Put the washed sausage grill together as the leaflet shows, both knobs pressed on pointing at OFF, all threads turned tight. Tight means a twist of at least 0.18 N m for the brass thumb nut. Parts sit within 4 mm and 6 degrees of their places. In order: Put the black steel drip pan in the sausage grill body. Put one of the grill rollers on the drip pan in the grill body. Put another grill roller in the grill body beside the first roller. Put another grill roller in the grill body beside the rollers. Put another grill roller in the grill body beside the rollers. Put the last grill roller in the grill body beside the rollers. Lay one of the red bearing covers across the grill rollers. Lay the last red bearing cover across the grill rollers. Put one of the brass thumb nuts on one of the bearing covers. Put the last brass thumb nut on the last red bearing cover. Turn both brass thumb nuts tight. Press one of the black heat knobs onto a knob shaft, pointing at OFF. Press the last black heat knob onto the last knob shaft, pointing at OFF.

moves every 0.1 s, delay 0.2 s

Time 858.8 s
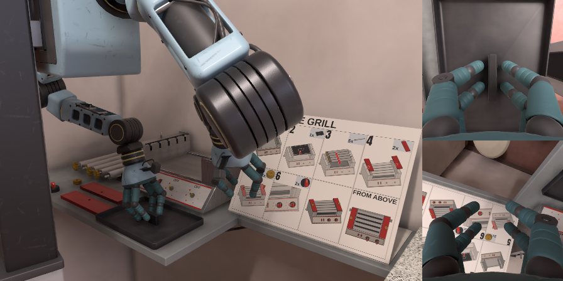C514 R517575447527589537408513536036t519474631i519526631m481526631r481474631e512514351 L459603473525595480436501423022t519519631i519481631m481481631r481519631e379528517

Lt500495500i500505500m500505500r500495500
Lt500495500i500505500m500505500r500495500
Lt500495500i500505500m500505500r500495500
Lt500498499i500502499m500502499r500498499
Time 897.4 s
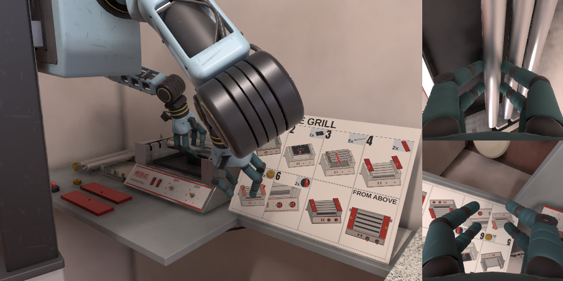C514 R517575447527589537408513536036t519474631i519526631m481526631r481474631e512514351 L484579541527591533557457570018t519517630i519482631m481482630r481517631e402505549

Lt500483493i500529484m500528485r500472486
Lt500494498i500511496m500510496r500490496
Lt500501500i500499500m500499500r500501500
Lt500503500i500497500m500497500r500503500
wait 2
L499498498
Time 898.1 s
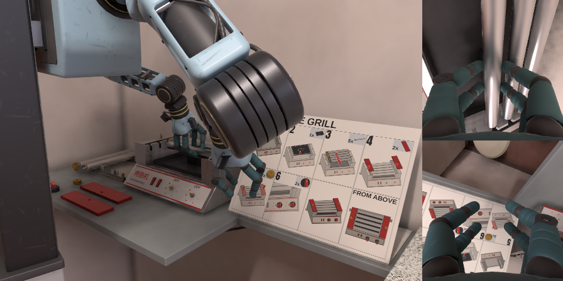C514 R517575447527589537408513536036t519474631i519526631m481526631r481474631e512514351 L484579541527590533557457570023t519519630i519480631m481480631r481519631e402505549

L496488495
L492477492500499500500m500501500
L487470492498495500500i500499500m500500501r500501500
L483470495496490500500t500501500m500499500r500502500
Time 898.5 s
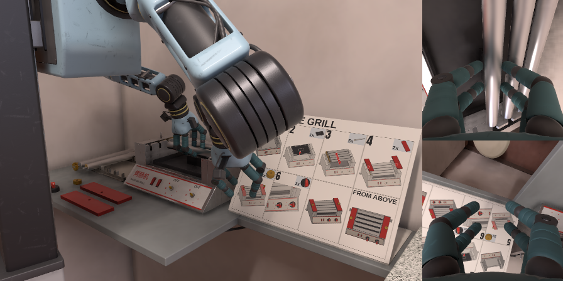C514 R517575447527589537408513536036t519474631i519526631m481526631r481474631e512514351 L484578540527590533557457570025t519520630i519479631m481479630r481520631e401505549

L472472506494481501500t500502501
L460475518492474501500i500499500m500499500
L448480531491467502500
L440485539492464502500r500501500
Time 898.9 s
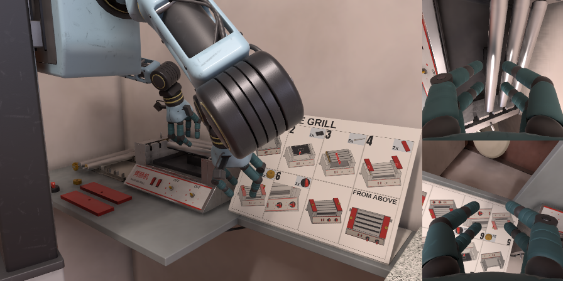C514 R517575447527589537408513536036t519474631i519526631m481526631r481474631e512514351 L479568539524592532550460577027t519521630i519478631m481478631r481522631e397501551

L437490544493462502500
L435495547494462502500
L436500548495462503500
L436506547497463503500
